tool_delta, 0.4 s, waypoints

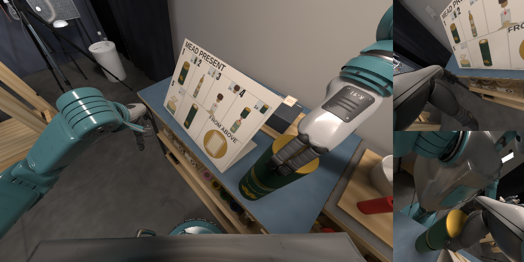R 183 246 118, -1 100 0, -83 -1 -56, 70, tips 15 6 125, 21 91 126, 4 91 125. L -166 375 267, 0 100 0, 2 0 -100, 96, tips 15 12 123, 21 -106 124, 4 -106 125. Base. Camera 499, 0 81 58, 100 0 0

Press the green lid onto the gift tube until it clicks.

R500500519501500502485t502529497i499481500m500492499 L500500500 B500500500
